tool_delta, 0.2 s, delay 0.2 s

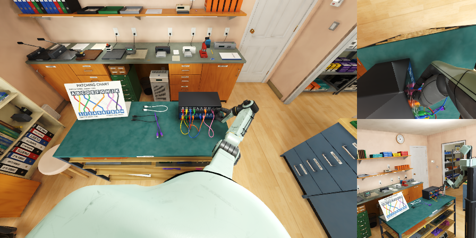R 275 682 614, -70 22 68, 0 95 -31, 0, tips 17 50 147, 21 73 150, 8 54 76, -14 52 67. Base. Head 30 52. Camera 1677, 0 79 62, 100 0 0

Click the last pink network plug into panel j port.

R502498508502504499500t510527487i507466484m500500500r500500500 B500500500 E500500
